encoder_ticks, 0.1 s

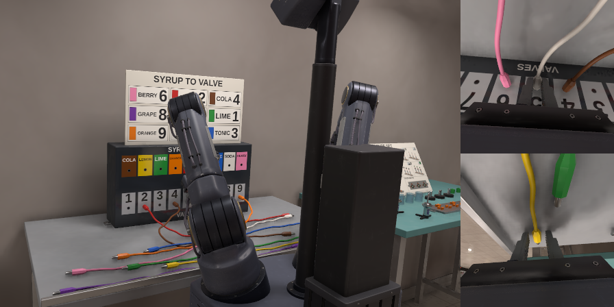R joints 10 15 -25 133 -91 35 137, 272 -472 17, 0 -53 -85, 100 0 0, 29. L joints -24 50 3 82 -57 39 63, 620 0 79, 53 0 -85, 0 100 0, 14. Torso joints 501. Base. Camera -673 622 475, 85 -51 -14, -51 -86 5
2163,2223,1758,3564,1012,2448,3610,29,1776,2622,2086,2983,1395,2487,2768,14,501,0,0,2048

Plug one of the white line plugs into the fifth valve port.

2162,2224,1758,3564,1012,2448,3609,0,1776,2621,2086,2984,1395,2489,2769,29,501,0,0,2048
